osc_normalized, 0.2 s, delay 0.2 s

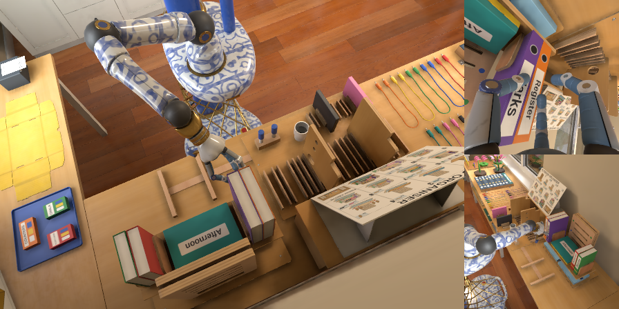R 572 -92 236, 62 36 -70, -40 91 11, 39, tips 0 -30 146, 23 13 146, -23 13 146. Base. Camera 929 -170 1129, -42 9 -90, 39 92 -9

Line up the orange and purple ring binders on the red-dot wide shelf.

[0.022, 0.011, -0.001, 0.000, 0.000, 0.000, 0.38, 0.000, 0.000, 0.000, 0.000, 0.000, 0.000, 0.000, 0.000, 0.000, 0.000, 0.000, 0.000]
